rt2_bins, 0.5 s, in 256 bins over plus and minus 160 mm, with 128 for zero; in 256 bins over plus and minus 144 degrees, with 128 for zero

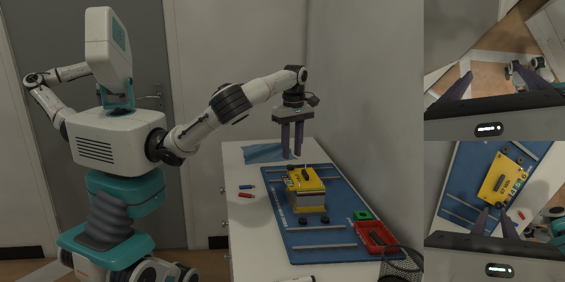R 278 -543 152, 0 0 -100, -80 60 0, 34. L 334 338 157, 0 0 -100, 0 -100 0, 128. Base. Camera -716 -867 610, 79 50 -37, 52 -85 -6

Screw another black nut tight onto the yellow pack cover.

0 153 133 111 128 128 179 186 128 128 128 128 128 128 0 128 128 128
